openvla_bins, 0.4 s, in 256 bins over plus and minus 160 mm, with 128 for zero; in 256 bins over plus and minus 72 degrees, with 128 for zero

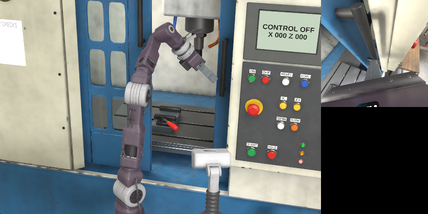R 188 -103 1918, 66 58 47, 27 40 -88, 0. Camera 2116, 1 -91 -41

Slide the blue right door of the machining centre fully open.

148 127 130 128 128 128 0
